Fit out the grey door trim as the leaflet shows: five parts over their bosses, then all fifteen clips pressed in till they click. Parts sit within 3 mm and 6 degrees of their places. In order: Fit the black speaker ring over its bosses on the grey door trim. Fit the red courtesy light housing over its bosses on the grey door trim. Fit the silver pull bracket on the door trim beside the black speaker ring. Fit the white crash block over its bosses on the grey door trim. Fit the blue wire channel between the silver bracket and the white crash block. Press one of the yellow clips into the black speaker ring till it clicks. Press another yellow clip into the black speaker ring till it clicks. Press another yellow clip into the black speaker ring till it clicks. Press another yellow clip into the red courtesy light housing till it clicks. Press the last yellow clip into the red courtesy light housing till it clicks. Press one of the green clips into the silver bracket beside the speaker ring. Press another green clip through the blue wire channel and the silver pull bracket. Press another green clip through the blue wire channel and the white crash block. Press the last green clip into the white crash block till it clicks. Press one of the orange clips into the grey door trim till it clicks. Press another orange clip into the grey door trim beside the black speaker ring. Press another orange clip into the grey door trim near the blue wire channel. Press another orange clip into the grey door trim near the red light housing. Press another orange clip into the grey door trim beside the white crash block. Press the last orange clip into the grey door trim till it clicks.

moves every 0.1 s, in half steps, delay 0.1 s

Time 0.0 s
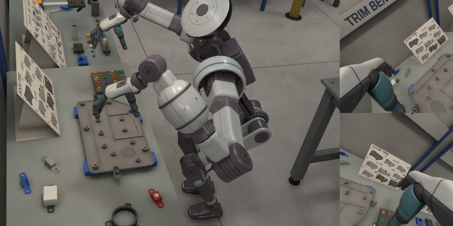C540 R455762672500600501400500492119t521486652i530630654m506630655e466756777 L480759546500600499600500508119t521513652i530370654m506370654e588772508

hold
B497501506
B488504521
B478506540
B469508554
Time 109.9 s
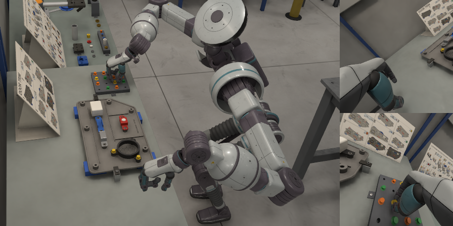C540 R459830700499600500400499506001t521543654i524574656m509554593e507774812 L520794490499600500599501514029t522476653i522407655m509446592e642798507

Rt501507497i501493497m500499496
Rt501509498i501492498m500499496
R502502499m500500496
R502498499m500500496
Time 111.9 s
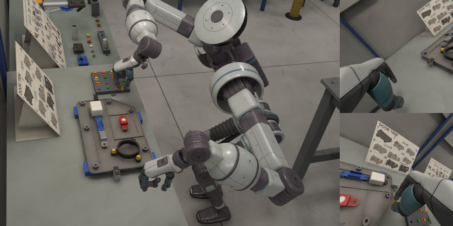C540 R474804649500600501401500515001t521543654i524574655m509555579e478743760 L520794490500600500599500514029t522476653i522407655m509446592e642798507

R533498389498504501500e487466368
R533500389500506500500e487488371
R533500389500506500500e492494372
R533500389499504498500e500496376
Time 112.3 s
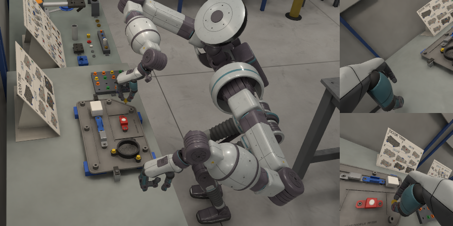C540 R481804626500600501402500520001t521543654i524574655m509555579e475734732 L520794490500600500599500514029t522476653i522407655m509446592e642798507

R533500389497504500500e503512376
R533500389498504501500e504526378
R533502389498504501500e514518378
R531506393498506501500e521508387
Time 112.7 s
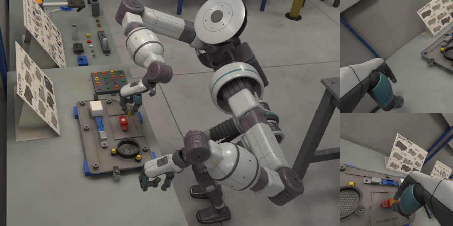C540 R488803603501600501403500523001t521543654i524574655m509555579e475736706 L520794490499600500599500514029t522476653i522407655m509446592e642798507

R531514403e526508397
R522534429500504500500
R512552459
R504554485
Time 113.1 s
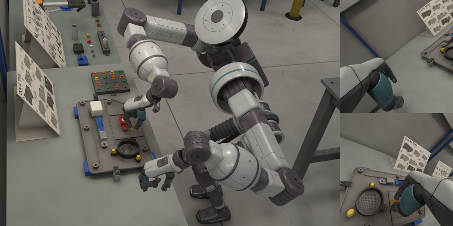C540 R493810585501600502404500526001t521543654i524574655m509555579e480741682 L521794490499600500599501514029t522476653i522407655m509446592e642798507

R500542497
R501526502
R501514502
hold
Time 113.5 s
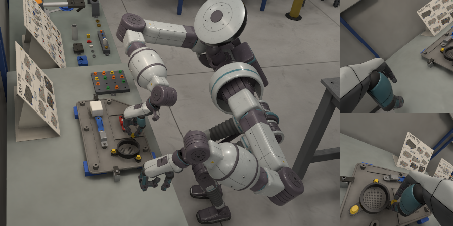C540 R493816584500600501403500526001t521543654i524574655m509555579e479744681 L520794490499600500599501514029t522476653i522407655m509446592e642798507

hold
hold
R498504501498500501500
R500510500
R500514500
